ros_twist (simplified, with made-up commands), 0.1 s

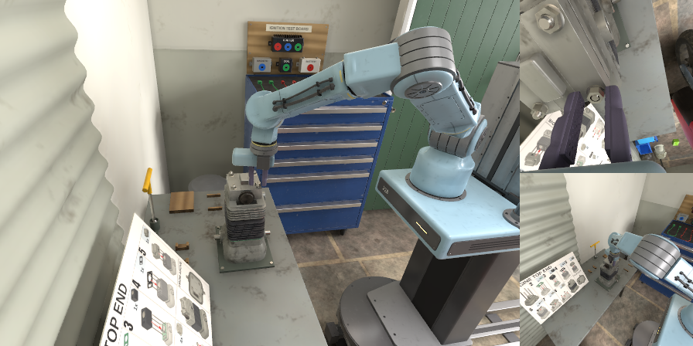R 592 -14 255, 0 0 -100, -98 19 0, 22. Camera 746 663 691, -18 -84 -51, -98 18 5

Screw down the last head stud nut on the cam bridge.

twist: {linear: {x: 0.004, y: -0.019, z: 0.001}, angular: {x: -0.01, y: 0.00, z: 1.90}}
gripper: {position: 0.022}
